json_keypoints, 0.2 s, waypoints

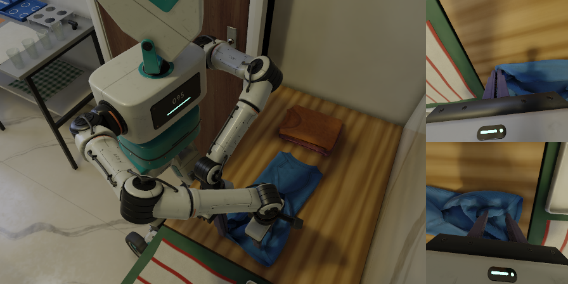R 529 -62 32, 0 11 -99, 7 -99 -11, 50. L 422 -120 20, 25 -5 -97, -7 99 -7, 4. Base. Camera 706 -500 1013, -42 49 -77, 77 64 -1
{"right": {"points": [529.3, -75.7, 151.2, 526.7, -27.7, 35.8, 531.5, -97.1, 28.0]}, "left": {"points": [391.3, -114.3, 135.9, 420.8, -108.7, 19.1, 422.5, -132.2, 20.8]}, "base": [0.0, 0.0, 0.000]}

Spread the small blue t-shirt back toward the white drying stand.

{"right": {"points": [529.3, -74.5, 142.7, 526.1, -28.4, 26.5, 531.6, -98.0, 19.9]}, "left": {"points": [392.1, -114.8, 134.7, 421.1, -108.4, 17.7, 422.9, -133.2, 19.5]}}
